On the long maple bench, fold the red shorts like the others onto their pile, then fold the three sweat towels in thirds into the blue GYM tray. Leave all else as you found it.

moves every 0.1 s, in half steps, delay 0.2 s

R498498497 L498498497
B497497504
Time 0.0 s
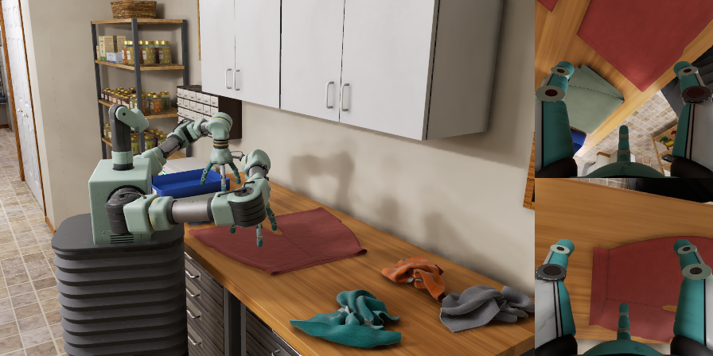C516 R487658640500600500482500598142t500418647i571541647m429541647e482610570 L451642725500600500518500402142t500582647i571459647m429459647e409600778

B489491515
B479481529
L489492491 B470472542
B463465552
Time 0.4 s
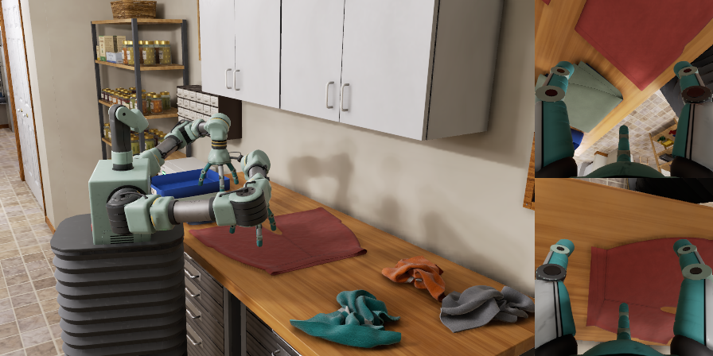C516 R486658640499600500480500598142t500418647i571541647m429541647e481610570 L449643725499600500520500402142t500582647i571459647m429459647e405600777

B459460559
B457457563
B457457563
B460461558
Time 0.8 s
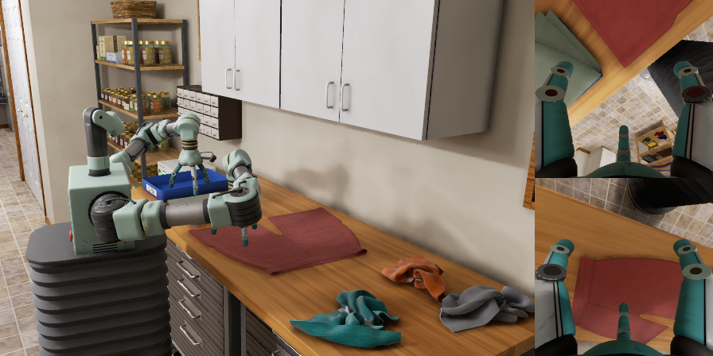C516 R470657638500600500463500593142t500418647i571541647m429541647e479610569 L419641715500600500537500407142t500582647i571459647m429459647e374600763

B465467550
B472474540
B481482527
B491492513
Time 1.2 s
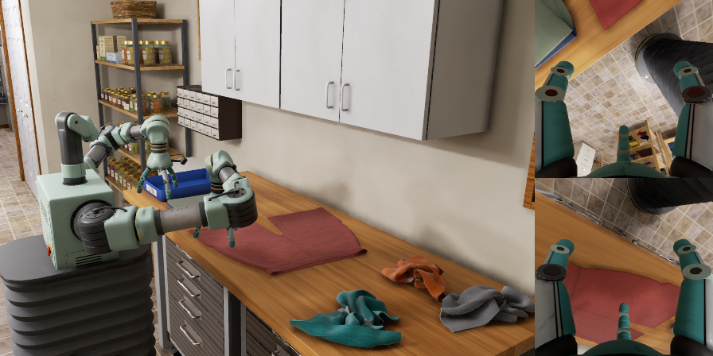C516 R457658635500600500448500586142t500418647i571541647m429541647e477610569 L394642702500600500552500414142t500582647i571459647m429459647e339601741

hold
hold
hold
hold
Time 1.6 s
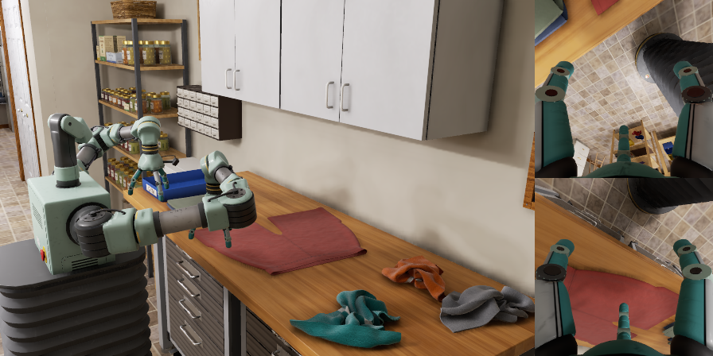C516 R455658635500600500445500584142t500418647i571541647m429541647e476610569 L390642700500600500555500416142t500582647i571459647m429459647e330601733

hold
hold
hold
hold
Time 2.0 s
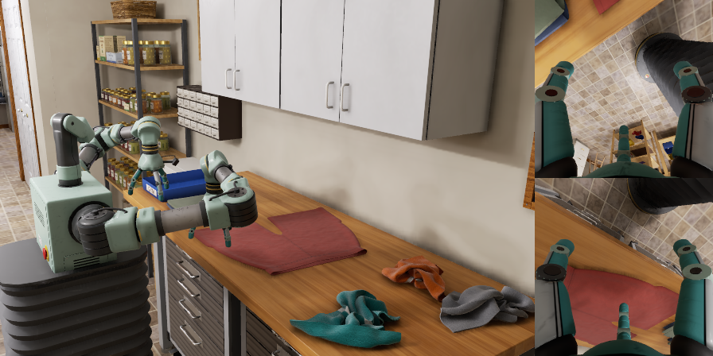C516 R454658635500600500445500584142t500418647i571541647m429541647e476610569 L389642700500600500555500416142t500582647i571459647m429459647e330600734

hold
hold
hold
R507498495500494500500t500507500i494497500m506497500 L505496497500494500500t500493500i494503500m506503500
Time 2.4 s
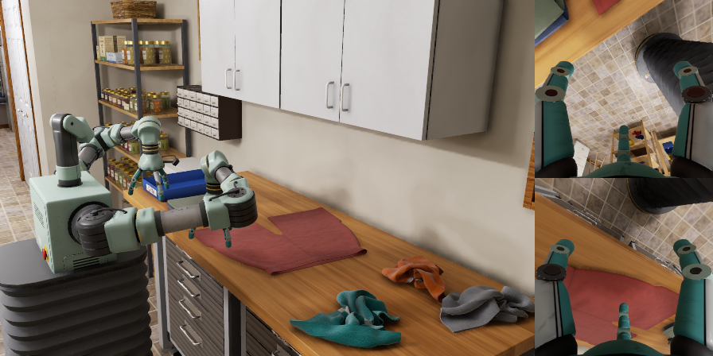C516 R455658635500600500446500584142t500418647i571541647m429541647e476610569 L389642700500600500555500416142t500582647i571459647m429459647e330600733

R515498494500486500500t500512500i490494500m510494500 L514498500500486500500t500488500i489506500m511506500
R528498495500476500500t500511500i490494500m510494500 L527500503500476500500t500488500i490506500m510506500
R537500496500468500500t500509499i491495499m509495499 L533504506500468500500t500491500i491506500m509506500
R541502496500464500500t500506500i491495500m509495500 L537506508500464500500t500494500i491506500m509506500
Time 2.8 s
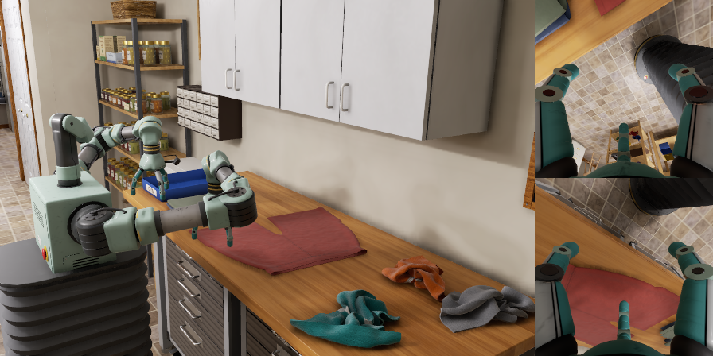C516 R456658635500600500441500581130t500427647i563537647m437537647e476610569 L391642700500600500559500419130t500573647i563463647m437463647e331600733

R541504496502462499500t500505500i490495500m510495500 L537510508502462499500t500495500i490506500m510506500
R540504494502464499500t500505500i490494500m510494500 L535512508502462499500t500495500i490505500m510505500
R540506494502464499500t500507500i490494500m510494500 L533514506502464499500t500494500i490505500m510505500
R538506495500464500500t500508500i490494500m510494500 L533516506500464500500t500493500i490505500m510505500
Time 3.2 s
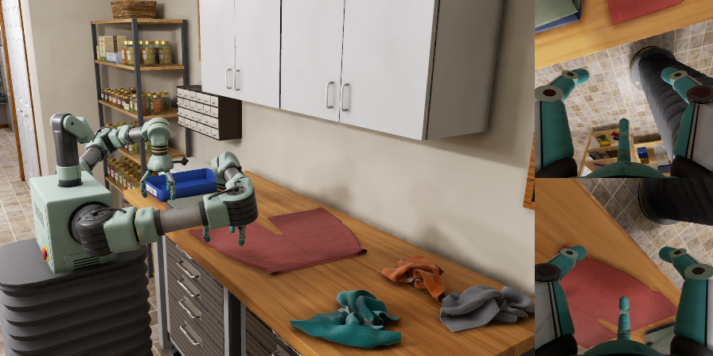C516 R464659635500600500424500564108t500435647i553531647m447531647e477608566 L398644703500600500576500436108t500565647i552470647m448470647e336601733

R539508497500462500500t500508500i490494500m510494500 L533518506500464500500t500492500i490506500m510506500
R538510498500462500500t500508500i490494500m510494500 L535520508500464500500t500491500i490506500m510506500
R538510498502464499500t500508500i490494500m510494500 L533522509500464500500t500491500i490506500m510506500
R537512496502464499500t500509500i490494500m510494500 L532524507502464499500t500491500i489506500m511506500
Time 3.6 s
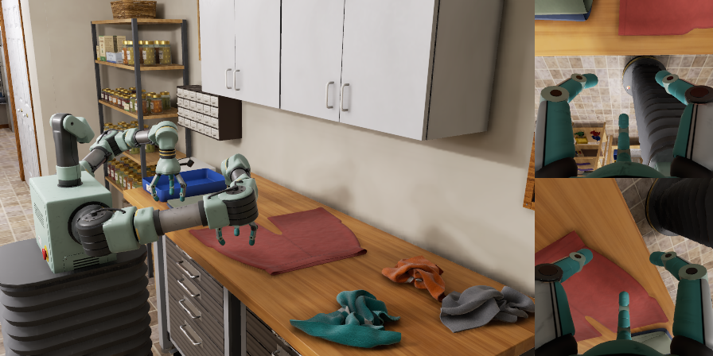C516 R472661634499600500410500544084t500444647i541524647m459524647e477608564 L404648704500600500590500456085t500556647i541476647m459476647e342604733

R537512496502464499500t500510500i495497500m505497500 L531526505502462499500t500491500i495503500m505503500
R537514496500464500500t500512500i495497500m505497500 L531528505502462499500t500488500i495503500m505503500
R535514498500464500500t500512500 L532530507500464500500t500488500
R536514499500462500500t500503500i495497499m505497499 L530530508500464500500t500497499i495503499m505503499
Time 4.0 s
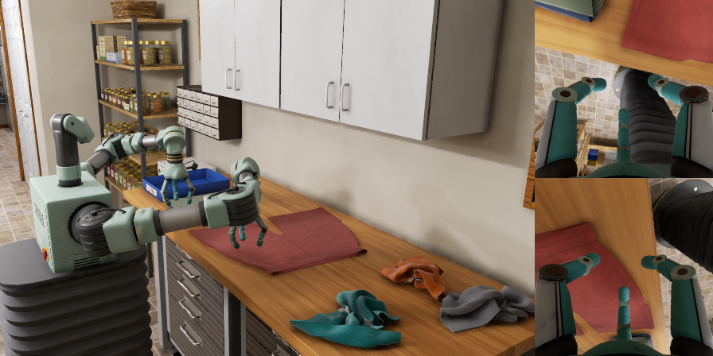C516 R478663634500600500403500525064t500453647i532518647m468518647e477608564 L410652706500600500597500475064t500547647i532482647m468482647e347607733

R534516500500462497500t500511497i483490494m517490494 L530530508500464500500t500489497i484510494m516510494
R534516500502464499500t500503499i497498499m503498499 L527532508502464499500t500496499i496503499m504503499
R533516499500464500500t500513497i489494496m511494496 L527532508502464499500t500486497i488507495m512507495
R533516499500464500500t500499502i508505503m491505503 L526534506500464500500t500501502i508495503m492495503
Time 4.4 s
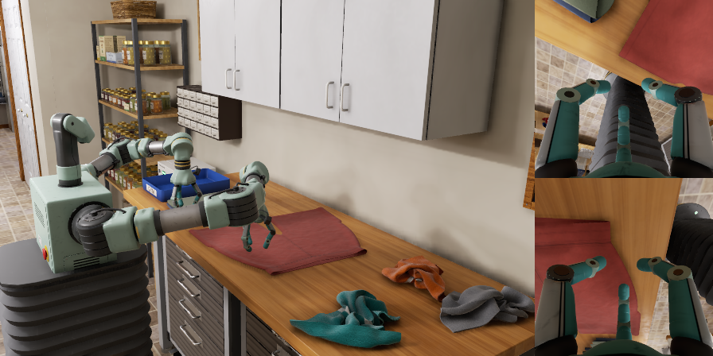C516 R486667635500600500400500497041t500466646i522513644m478513644e477608564 L417659708499600500600501502041t500534645i522487645m478487645e351611733

R532518500502462499500t500498501i507504502 L529534507500462500500t500502501
R532524500502462499500t500495502m491505503 L527540508500462500500
R532528500500464500500 L527546508502464499500
R532534500499464498500 L525552507502464499500
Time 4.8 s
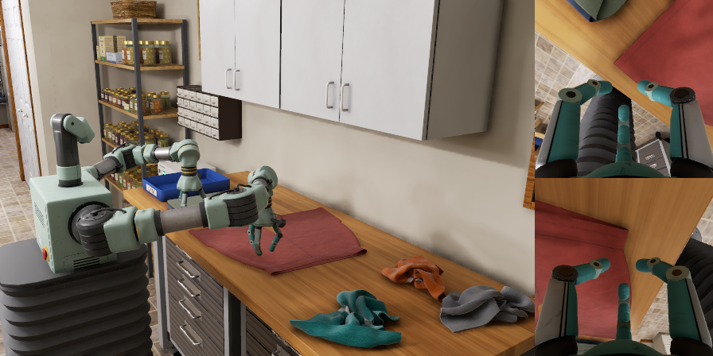C516 R493671635499600500404500473046t500468646i526515646m474515646e477609566 L423666710499600500596501527045t500532646i526485646m474485646e356616732

R530536501499464498500 L522552507502464499500
R524532500502470499500 L518546505500470500500
R517524500502478499500 L514534502500478500500
R509512499502488499500 L507518503
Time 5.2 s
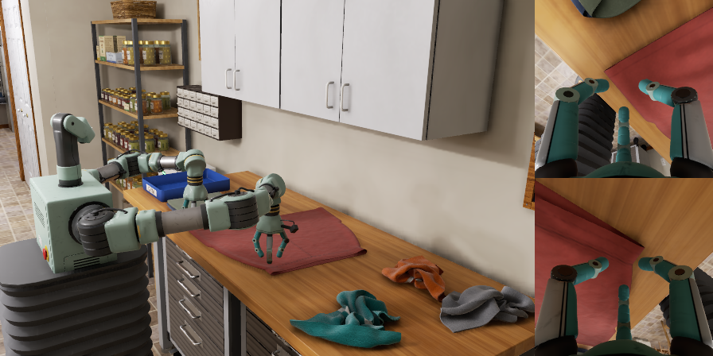C516 R499677636500600500413499451050t500467647i528516646m471516647e477612568 L427676712499600500587501549049t500533646i528484647m472484647e360623731

L502506499500494497500
hold
L496498498500500500500
L497496500
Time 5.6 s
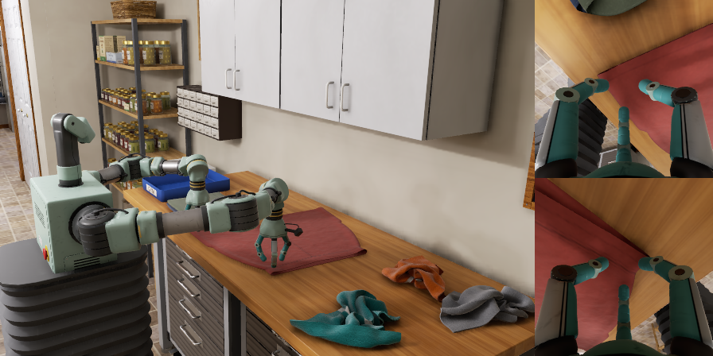C516 R501680636500600500417500445050t500467647i528516646m471516647e477614569 L429680712500600500583500555049t500533646i528484647m472484647e361627730

hold
hold
hold
hold
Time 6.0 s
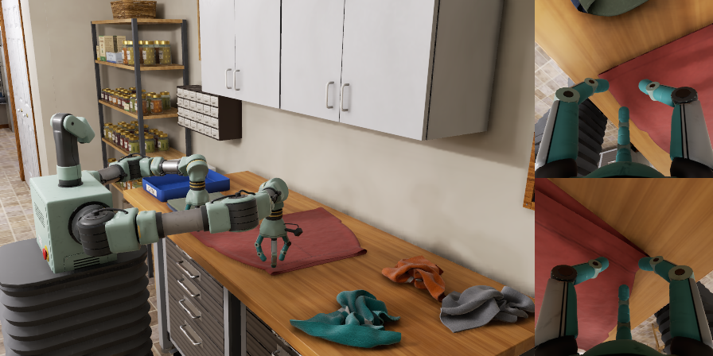C516 R501680636500600500416500445050t500467647i528516646m471516647e477614569 L429680713499600500583501555049t500533646i528484647m472484647e361627730

hold
R496496498 L498496497
R495494496 L497494495
hold
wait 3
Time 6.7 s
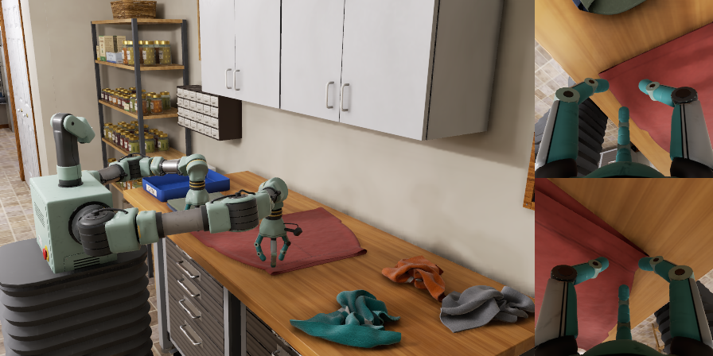C516 R501680636500600500416500445050t500467647i528516646m471516647e477614569 L429679712499600500583500555049t500533646i528484647m472484647e361627730

R498500497 L497502500
R498506497 L497506500
R498510497 L499510498
R497512500 L499510498
R497510500 L499512498
R497510500 L499510498
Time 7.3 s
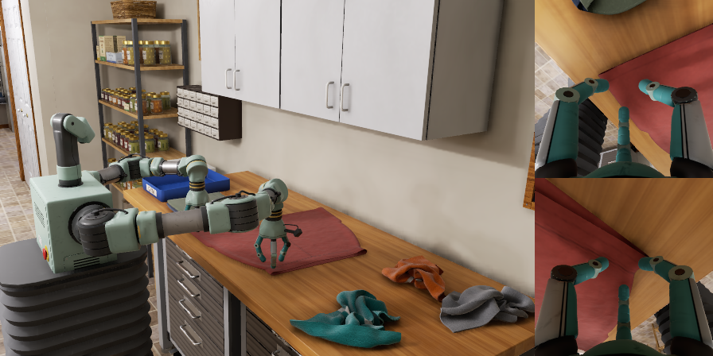C516 R501681635500600500416500445050t500467647i528516646m471516647e477615568 L429681712499600500583501555049t500533646i528484647m472484647e361627730

R499510498 L498510497
R498510497 L498510497
R498510497 L498510497
R496510498 L499510498
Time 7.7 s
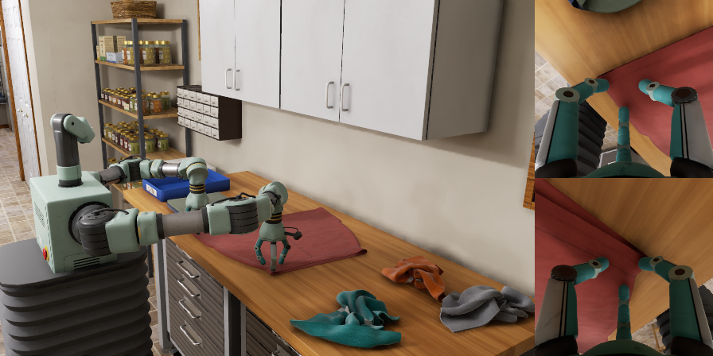C516 R501683636500600500416500445050t500467647i528516646m471516647e477616569 L429683712499600500583500555049t500533646i528484647m472484647e361629730

R497512500 L499510498
R497512500 L499512498
R497510500 L497512500
R498498497 L499496498
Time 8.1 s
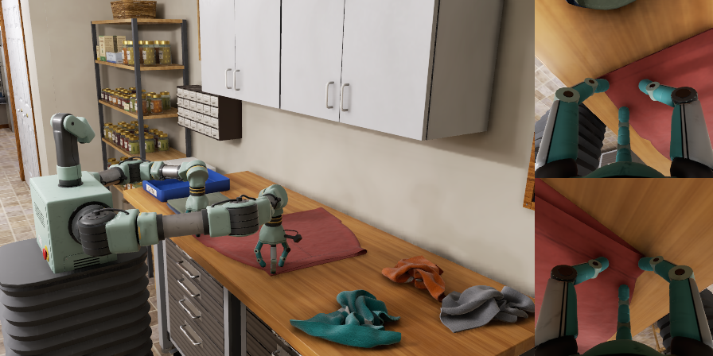C516 R501686636500600500416500445050t500467647i528516646m471516647e477618569 L429686712499600500583501555049t500533646i528484647m472484647e361631730

Ri501501501
R499498498 Lt500500501
hold
hold
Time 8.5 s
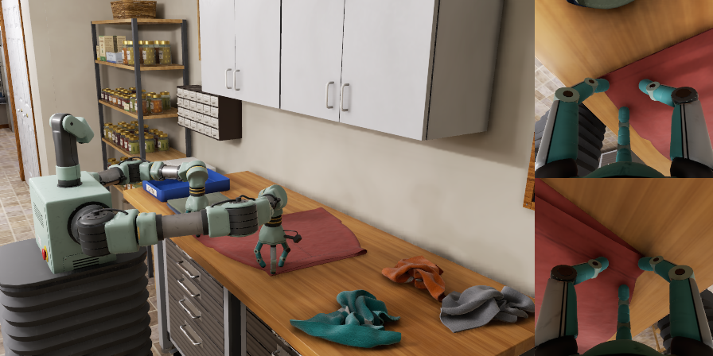C516 R501686635500600501416500445050t500466647i528516646m472516647e477618569 L429686712499600500583501555050t500533646i529484647m472484647e361631730

Lm499500500
L497500500
R497502500i502501501 Lt500501500
L497502500
R496504498 Lt500501499i501500500
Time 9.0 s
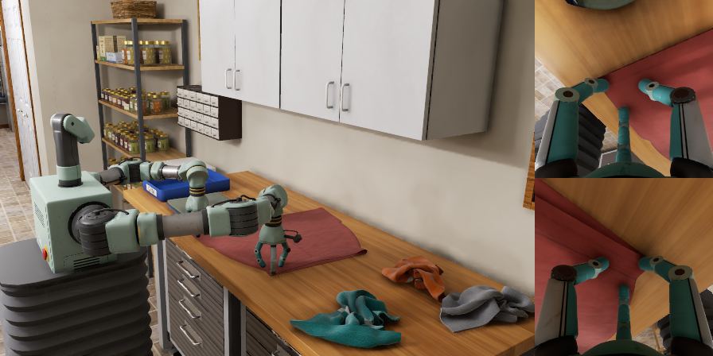C516 R501686636500600500416500445050t500467647i528516646m472516647e477618569 L429686712500600500583500555050t500533647i528484647m471484647e361631730

R498504497 L499502498
L499504498
R499504498 Li501499500
Rt500500499i502502501
hold
Lm500499500
Ri503502501 Lt500497500i495503499m505502499
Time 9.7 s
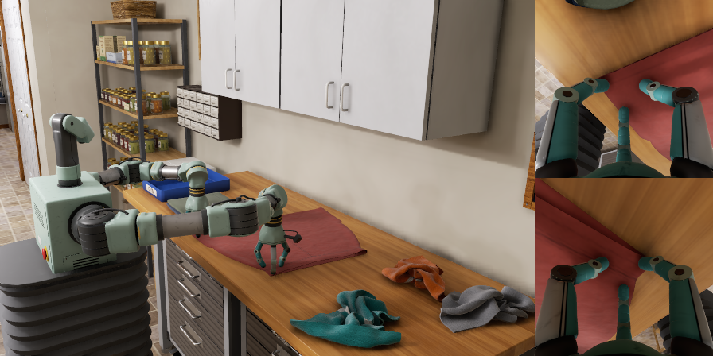C516 R501686636500600500416500445050t500467646i528516647m472516647e477618569 L429686712500600500583500555050t500533646i529484646m471484646e361631730

Lt500493498i490505497m510505497
Rt500501501m499501500 Lt500491498i487507496m513507496
Li492505497m509505497
Lt500497500i498502500m503502500
Li501499502m499499502
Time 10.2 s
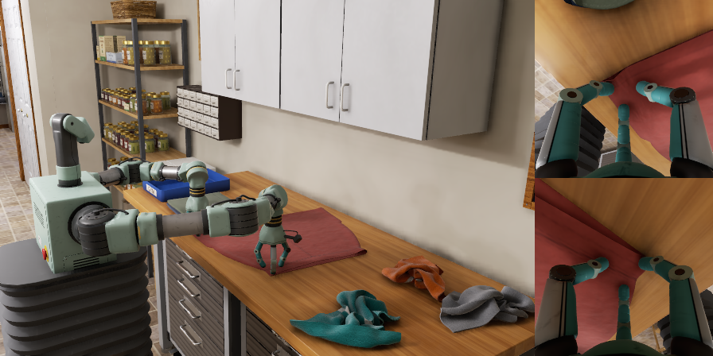C516 R501686636500600500416500445050t500467646i528516646m472517647e477618569 L429686712500600500583500555032t500527645i519489643m481489643e361631730

Lt500500501i503498502m497499502
Ri503502501m499500500 Lt500500501i502498502m497499502
Li502499501m497499501
Rt500499500 Lt500501501i502499501
Li502499501m498499501
Rt500505500i497498501m503498500 Lt500496499i496502499m504502499
Ri496498500 Lt500486495i484509493m516509493
Rm504498500 L499504498t500476489i473516483m527515483
Rt500506500i495497500m504498500 Lt500475487i472517480m528516480
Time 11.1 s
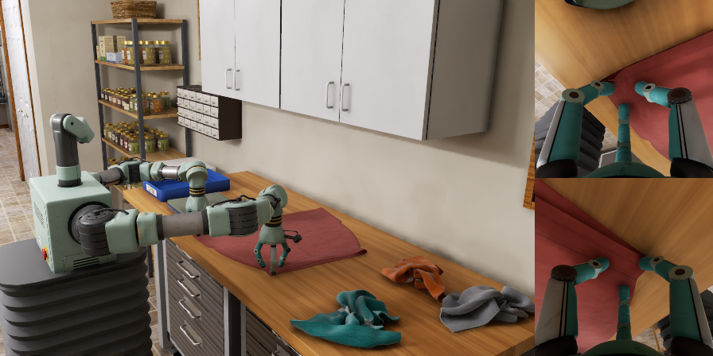C516 R501686636500600500416500445049t500467647i528516646m472517646e477618569 L429686712500600500583500555032t500527646i520488645m480489645e361631730

Rt500506500m504498500 L499500498t500482491i480512486m520511486
Ri496497500m504497500 Lt500487494m516506490
Rt500507499i496497500m504497500 L499502498
R498506497t500507499i496497500m504497500 Lt500485492i480512486m518508488
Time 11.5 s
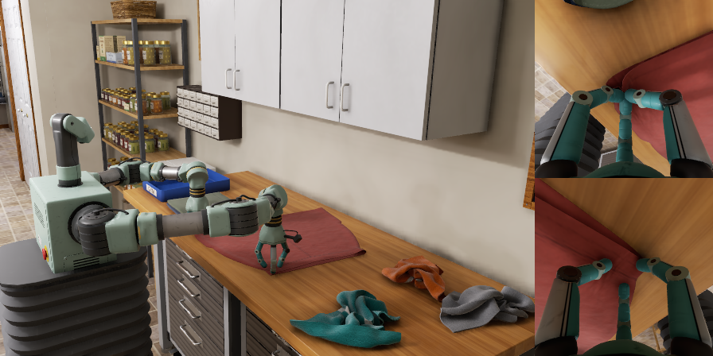C516 R501686636500600500416501445039t500473647i524514647m476514646e477618569 L429687712500600500583500555000t500510639i506497638m496501637e361631730

Ri496497500m504498500 Lt500481490i477513483m521509486
Rt500506500i496497500m504498500 L496504498t500480490i476514483m522509485
Rt500506500m505497500 Lt500479489i475514482m523509484
R496504498t500506500i496498500 Lt500478487i475515480m524510482
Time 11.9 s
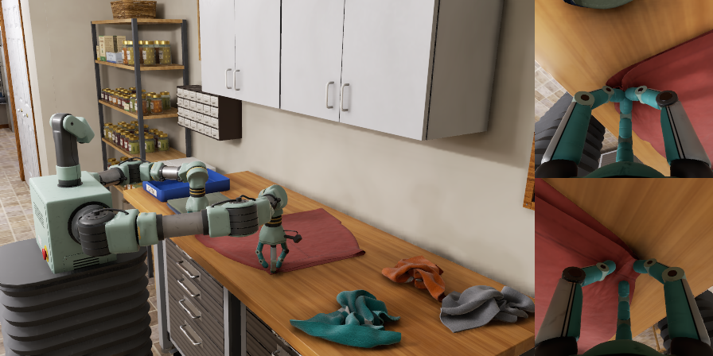C516 R501686636500600501417501445030t500478647i520512646m479512647e477618569 L429686712500600500583500555000t500510642i506497640m496501639e361631730

Rt500500499i496498500m505497499 L496506498t500478486i474515479m525511481
Ri496498500m506497499 L499502498t500478485m526511479
Ri496497500 Li475514478
Ri496498500m506498500
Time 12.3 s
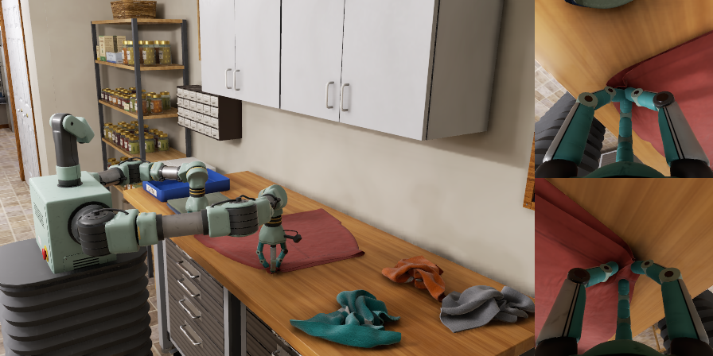C516 R501686636500600501416501445023t500482647i517510647m482510647e477618569 L429687712500600500583500555000t500508644i504498642m494501642e361631730

Ri495498500m506498499
Ri495498500m502500499 L499504498
Ri494498500
Rt500503499i495498498m507498497
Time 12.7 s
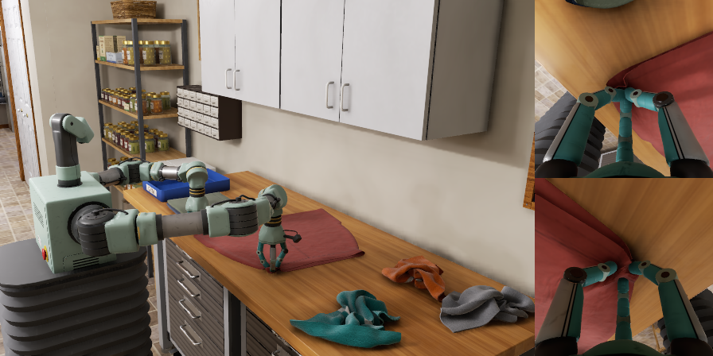C516 R500686636500600501416500445020t500480646i514508647m485508648e477618569 L429687712500600500583500555000t500508644i504498642m494500642e361631730

Rt500514494i483491489m521490489
Rt500523488i472484478m532483478
Rt500525485i469483473m535482472
Ri473485477m531485475 Lm527512478
R499502496
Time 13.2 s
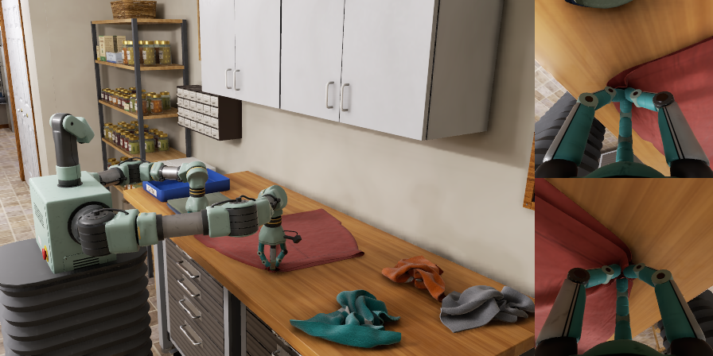C516 R500686636500600501417500445004t500487643i507503643m490502644e477618569 L429687712500600500583500555000t500508644i504498642m494500642e361631730

hold
R500504497
hold
hold
hold
hold
hold
R499506496
hold
R501504494
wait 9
R499500496 L499498498
R499494496 L499492498
R499486496 L497484500
R498478494 L496476498
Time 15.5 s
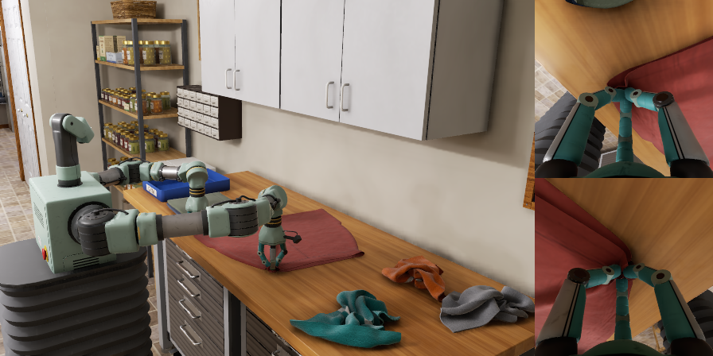C516 R500686636500600501417500445004t500487643i507503643m490502644e477618569 L429686712500600500583500555000t500508644i504498642m494501642e361631730

R495474493 L495470496
R494472495 L493470493
R491474494 L491472494
R490474492 L491476494t500502502i504498504m497495505
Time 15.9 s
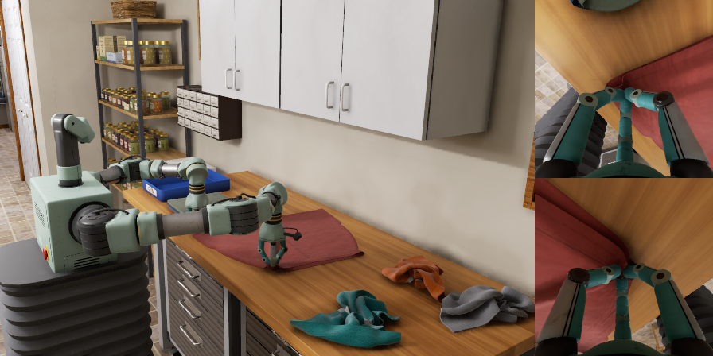C516 R501683635500600500416500445004t500487643i507503643m490502644e477616568 L428683712499600500583501555000t500508644i504497642m495501642e360629730

L494484495t500500502i503499504m499496505
Lt500499502i502499504
Lt500496500i498501501m503499501
Lt500495500i496502500m504501500
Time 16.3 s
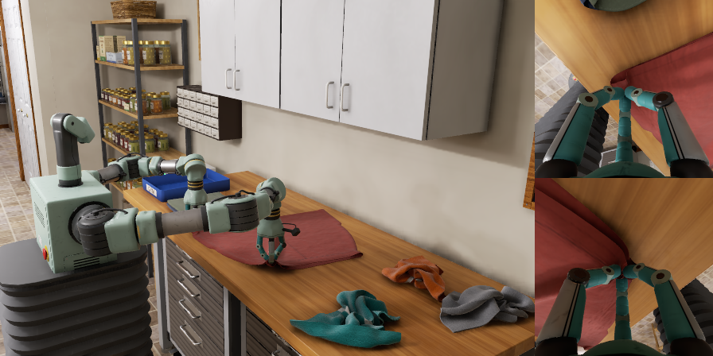C516 R499679635500600501416500445004t500487643i507503643m490502644e477614567 L427679711500600500583500555001t500510646i507496645m493498645e360626731

Lt500493497i491505495m509505495
Li492505495m508504495
Lt500502498i499501497m501500497
L501498494t500520501i517491501m484490501
L506498491t500530501i526485501m474485501
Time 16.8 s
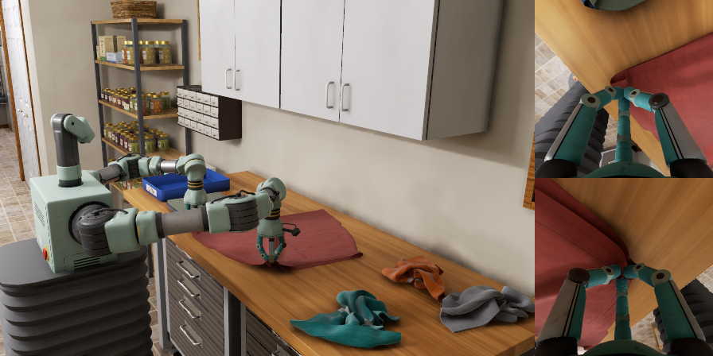C516 R499679635500600500416500445004t500487643i507503643m490502644e477614567 L427679711499600500583500555000t500508647i506496647m494497647e360626731

L510498490t500533501i531482501m469482501
L510498490t500522499
L509496489
L509496489i505497499
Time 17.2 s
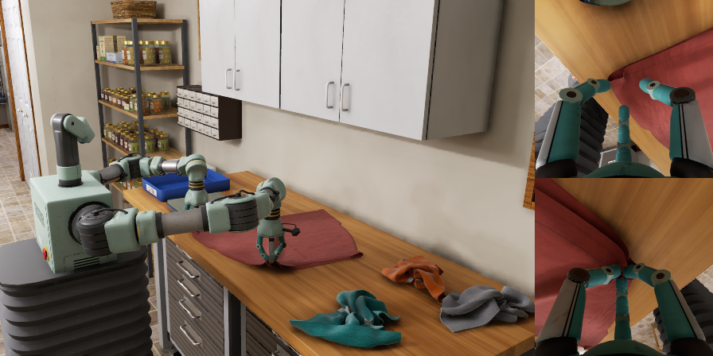C516 R499679635500600500416500445004t500487643i507503643m490502644e477614567 L428679710499600500583501555047t500534648i527485648m474485648e361626730

L509498489
L509498491
L506498491
L506498491
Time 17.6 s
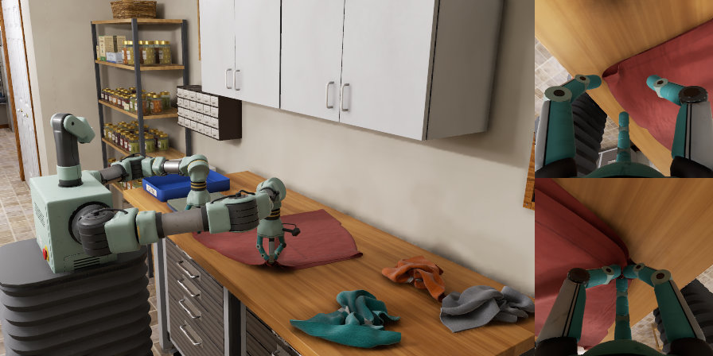C516 R499679635500600500416500445004t500487643i507503643m490502644e477614567 L431679709499600500583501555073t500545647i539478647m461478647e363626729

L506498491
L507498493
L505500494
L505500494
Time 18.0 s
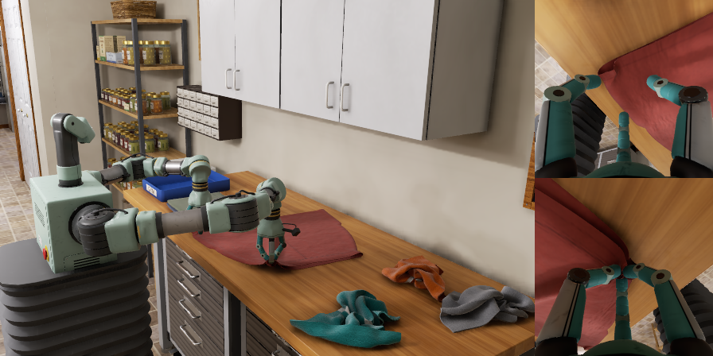C516 R499679635500600500416500445004t500487643i507503643m490502644e477614567 L432679707499600500583501555074t500545647i539478647m461478647e365627729

L503504493
L503506493
L503508493
L504510495
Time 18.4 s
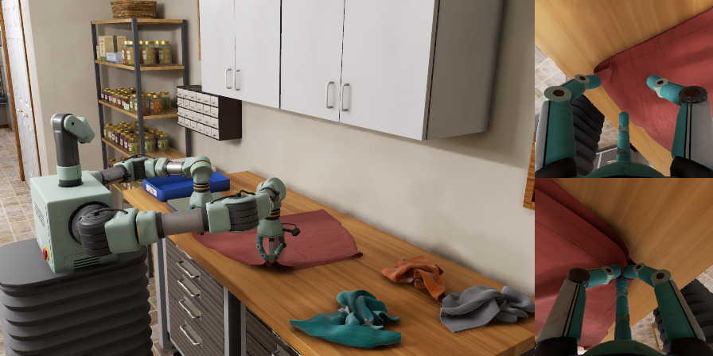C516 R499679635500600500416500445004t500487643i507503643m490502644e477614567 L434680706499600500583501555074t500545647i539478647m461478647e367627728

L504510495
L501510494
L501506494
hold
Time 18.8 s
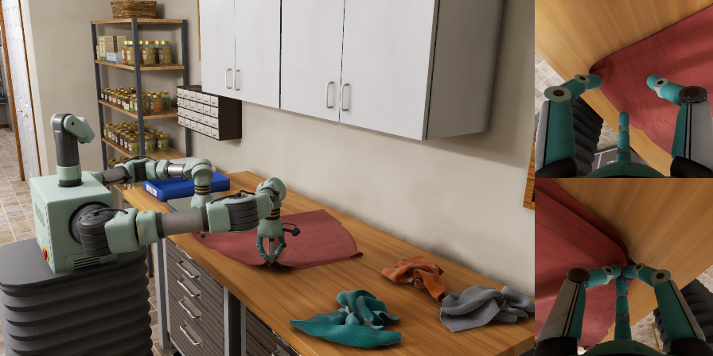C516 R499679635500600500416500445004t500487643i507503643m490502644e477614567 L435682706499600500583501555074t500545647i539478647m461478647e368628727

L499500498
hold
hold
hold
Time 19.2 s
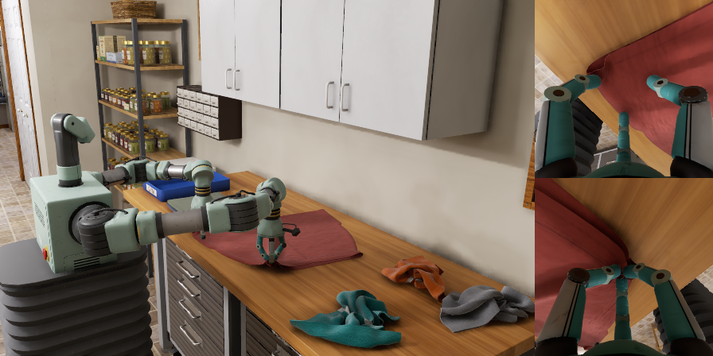C516 R499679635500600500416500445004t500487643i507503643m490502644e477614567 L435684705499600500583500555074t500545647i539478647m461478647e368629727

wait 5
L498502497
L498506497
L499510498
L497510500
L497508500
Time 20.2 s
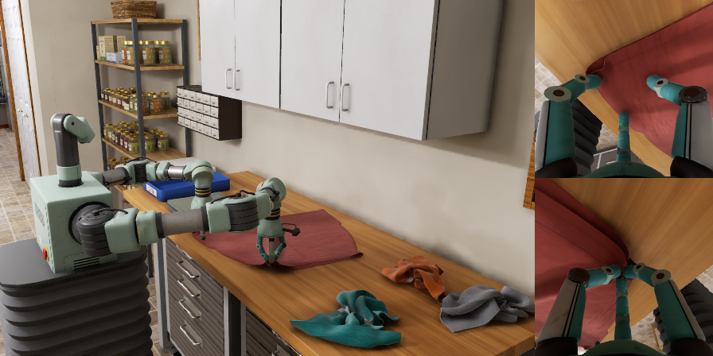C516 R499679635500600500416500445004t500487643i507503643m490502644e477614567 L435685705499600500583500555074t500545647i539478647m461478647e368630727

L496508498
L498510497
L499498498
hold
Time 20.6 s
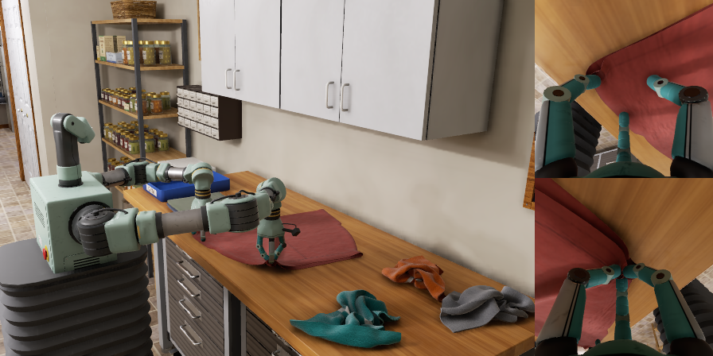C516 R499679634500600501416500445004t500487643i507503643m490502644e477614567 L435686705500600500583500555074t500545647i539478646m461478647e368631727

Lt500499500
hold
hold
L496498498i499500500
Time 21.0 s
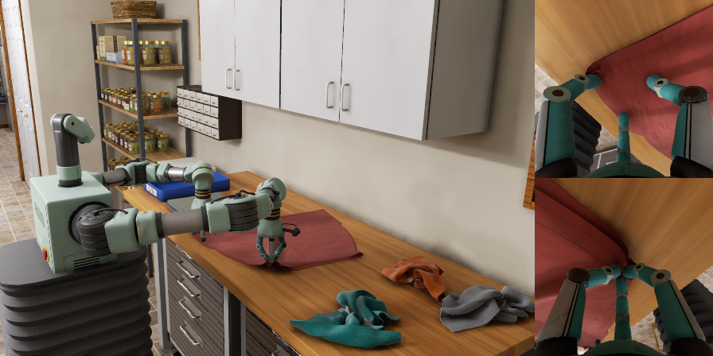C516 R499679635500600500416500445004t500487643i507503643m490502644e477614567 L435686705499600500583501555074t500545647i539477646m461477647e368631727

hold
Lt500496500i496502500m504502500
Lt500495500
L499500498t500495500i496503500m505502500
L499502498t500495500i496503500m505502500
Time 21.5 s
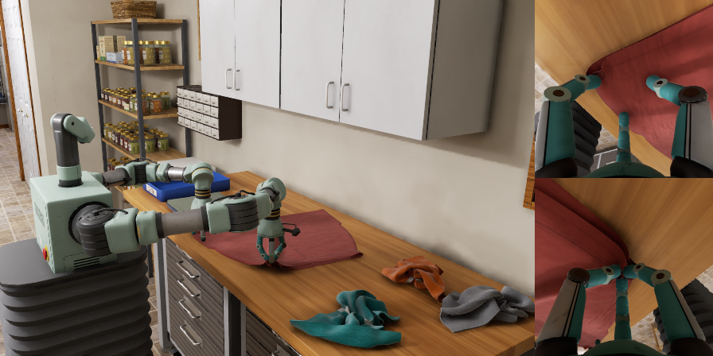C516 R499679635500600500416500445004t500487643i507503643m490502644e477614567 L435686705499600500583500555071t500543647i538478646m462478647e368631727

Lt500495500i496503500m505503500
L497502500t500494500i496502500
Lt500494500i496502500m505503500
Lt500494500i496502500m505503500
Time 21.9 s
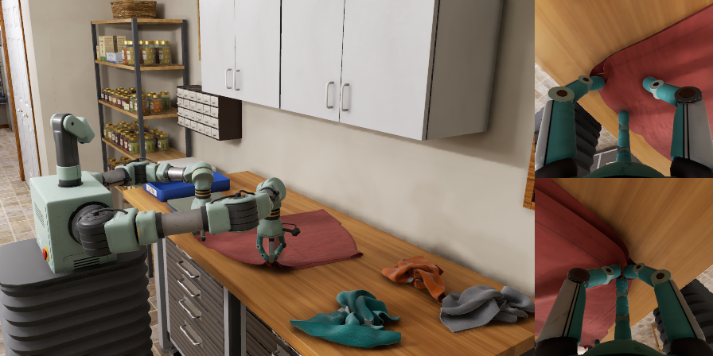C516 R499679634500600501416500445004t500487643i507503643m490502644e477614567 L435686705500600500583500555064t500539647i535480647m465480647e368631727

L497504500t500494500i496502500
Lt500494500i496503500m505503500
L497502500t500494500i496503500m505503500
Lt500494500i496503500m505503500
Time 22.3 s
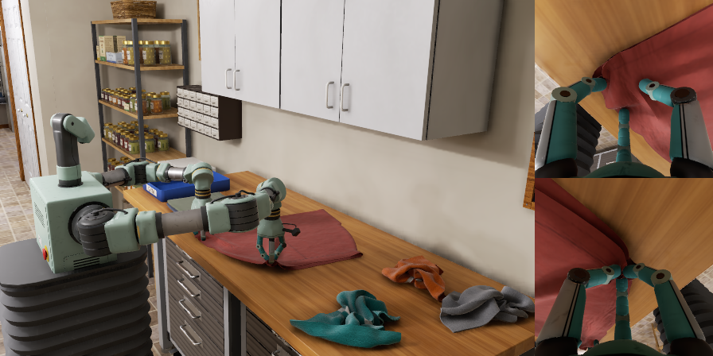C516 R499679634500600501416500445004t500487643i507503643m490502644e477614567 L435686705500600500583500555054t500533647i531482647m468482647e368631727

Lt500493499i496502500m505503499
Lt500493499i496502500m506503499
Lt500493499i496502500
Li496502500m505502500
